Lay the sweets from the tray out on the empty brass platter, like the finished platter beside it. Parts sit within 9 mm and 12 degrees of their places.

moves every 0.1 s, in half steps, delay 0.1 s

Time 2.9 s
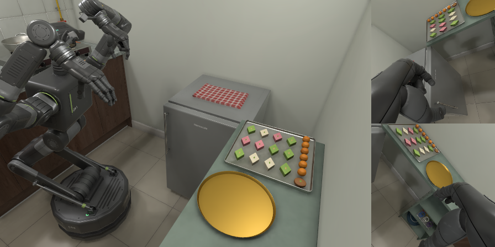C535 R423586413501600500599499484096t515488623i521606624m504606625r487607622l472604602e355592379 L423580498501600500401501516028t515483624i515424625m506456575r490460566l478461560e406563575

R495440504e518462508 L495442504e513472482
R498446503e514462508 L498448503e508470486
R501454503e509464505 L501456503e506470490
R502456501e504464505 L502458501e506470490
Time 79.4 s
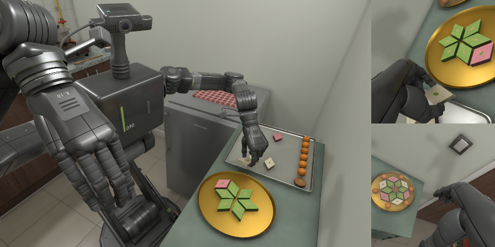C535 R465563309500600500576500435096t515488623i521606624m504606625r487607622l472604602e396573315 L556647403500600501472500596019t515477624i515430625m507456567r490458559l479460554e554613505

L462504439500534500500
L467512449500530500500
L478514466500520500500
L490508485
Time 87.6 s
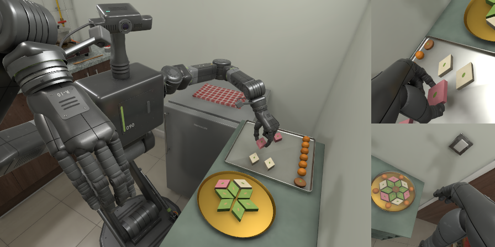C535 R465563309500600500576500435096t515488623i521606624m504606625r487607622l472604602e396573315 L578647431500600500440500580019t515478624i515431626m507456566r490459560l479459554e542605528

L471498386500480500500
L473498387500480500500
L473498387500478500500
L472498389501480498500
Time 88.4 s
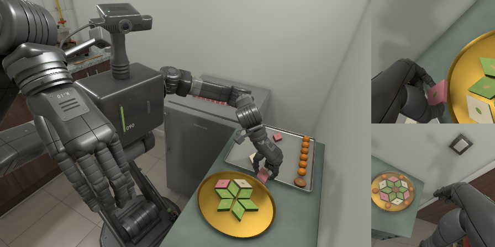C535 R465563309500600500576500435096t515488623i521606624m504606625r487607622l472604602e396573315 L567647385500600501420499560019t515478624i515431626m507456566r490459560l479459554e558619479

L476506410500484500500
L480514431500488500500
L490512462
L495504488498498499500
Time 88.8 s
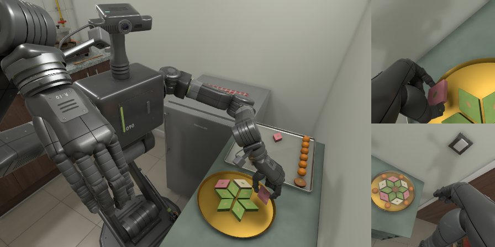C535 R465564308500600500576500435096t515488623i521606624m504606625r487607622l472604602e396573315 L562649367499600501414499551019t515478624i515431626m507456566r490459560l479459554e555619457

hold
hold
hold
hold
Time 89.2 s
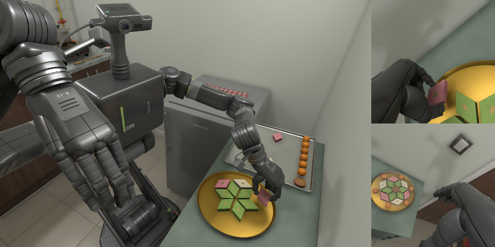C535 R465563309500600500576500435096t515488623i521606624m504606625r487607622l472604602e396573315 L562650366500600501414500551019t515478624i515431626m507456566r490459560l479459554e555620455

hold
L501498505
hold
hold
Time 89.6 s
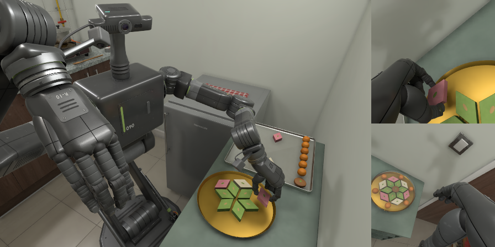C535 R465563309500600500576500435096t515488623i521606624m504606625r487607622l472604602e396573315 L563650367500600501414500551019t515478624i515431626m507456566r490459560l479459554e555620455

hold
hold
L501516503500496500500
L501532503498494499500
L501538503
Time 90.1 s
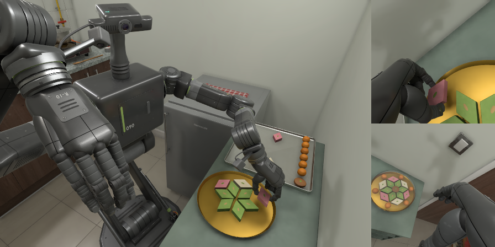C535 R465563309500600500576500435096t515488623i521606624m504606625r487607622l472604602e396573315 L563651367500600500413500550019t515478624i515431626m507456566r490459560l479459554e555620456

L501528503t501495499i501505499r500500499
L501516503500500500500t500498500i500502500
L501506503t500501500i500499500r500500501
Lt500501500i500499500r500500501
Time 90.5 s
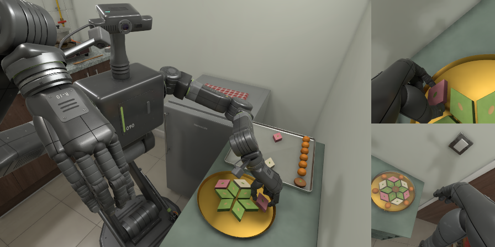C535 R465563309500600500576500435096t515488623i521606624m504606625r487607622l472604602e396573315 L563657367500600500413500549020t515478624i515430626m507456566r490459559l479459554e554624456

L499498502501500503500t500502500i500498500
L502494501506500513500t500502500i500497500
L505490499514500524500t500505500i500494500m500500501l500500501
L505488496517500531500t500503500m500500504r500500502
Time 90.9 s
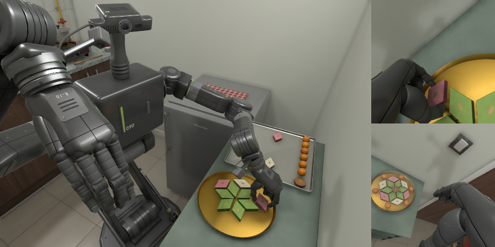C535 R465563309500600500576500435096t515488623i521606624m504606625r487607622l472604602e396573315 L563657367497600502413496549023t515480624i515428626m507456566r490459560l479459554e554623455

L499488497517500531500i500497500m500500506r499500503l500500503
L487492506511500520500m500500506r499500503
L480494514r500500502e502494504
L480498519r500500502l500500502
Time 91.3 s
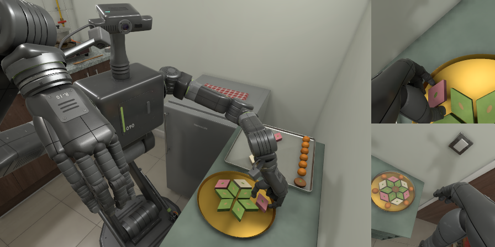C535 R465564308500600500576500435096t515488623i521606624m504606625r487607622l472604602e396573315 L562656366478597513415474547028t515483624i515423626m507457572r490459563l478460557e553620450

L484498516r500500502
L490500510m499500501
L497498505r500501501l500501501
Lm500500501r500501501
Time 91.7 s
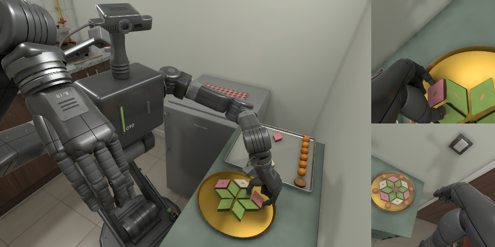C535 R465563309500600500576500435096t515488623i521606624m504606625r487607622l472604602e396573315 L558656369478597513416474547028t515483624i515423626m507457574r490459565l478460559e553620452

hold
Ll501501500
L501488503
L502472501
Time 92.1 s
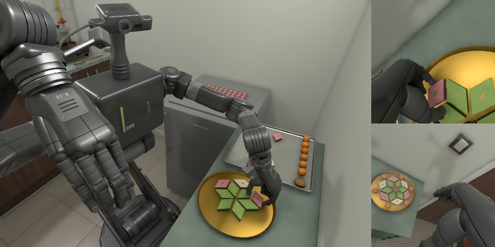C535 R465563309500600500576500435096t515488623i521606624m504606625r487607622l472604602e396573315 L558656369477597513416474547028t515483624i515423626m506457574r490460566l478461559e553620452

L504458505498502499500
L504458514498508496500
L505466535495514493500
L509482561494520490500
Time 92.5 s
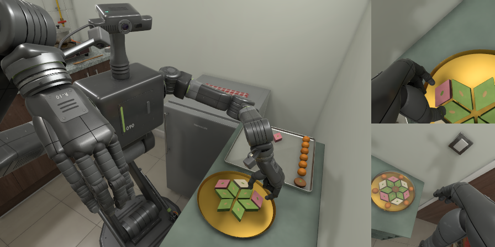C535 R465563308500600500576500435096t515488623i521606624m504606625r487607622l472604602e396573315 L559648370480597513417476550028t515483624i515423626m506457574r490460566l479461559e554618452

L514494587493524489500
L517498602490524490500
L519498610490524490500e508500638
L518500612492524491500
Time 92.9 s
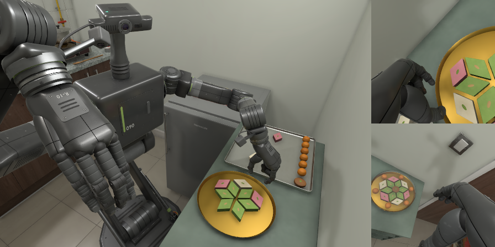C535 R465563309500600500576500435096t515488623i521606624m504606625r487607622l472604602e396573315 L563647388490599509424486564028t515483624i515423626m506457574r490460566l479461559e558619471

L518498612491526492500
L520498613489526491500
L519498603489522491500
L514498587492518493500
